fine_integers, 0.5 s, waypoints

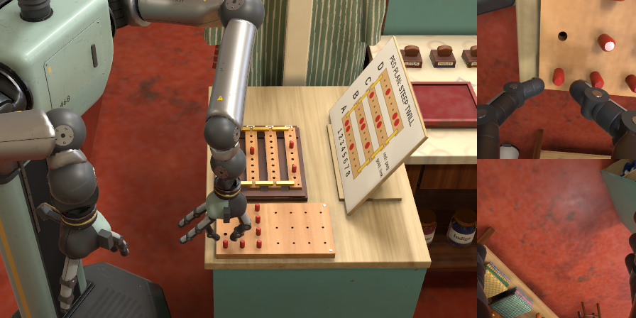R 421 -383 282, 0 0 -100, 0 100 0, 126, tips 0 -75 145, 23 74 147, 0 74 147, -23 74 147. L 497 -3 39, -3 -1 -100, 89 46 -3, 22, tips 0 21 144, 23 -103 129, 0 -19 147, -23 -98 133. Base. Camera 1007 -999 1300, -32 67 -67, 90 44 1
42091,-38279,28166,13,-31369,-38,12610,0,-7535,14507,2303,7368,14672,0,7367,14672,-2303,7366,14673,49694,-254,3946,-16210,-26674,431,2210,0,2121,14447,2303,-10264,12902,0,-1859,14670,-2303,-9785,13331,0,0,0

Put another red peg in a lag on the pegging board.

42095,-38285,28158,14,-31373,-25,12610,0,-7528,14510,2303,7360,14675,0,7360,14675,-2303,7360,14675,49660,-245,2695,-16210,-26676,432,1607,0,1721,14547,2303,-10287,12882,0,-1360,14670,-2303,-10251,12863,-4,0,0
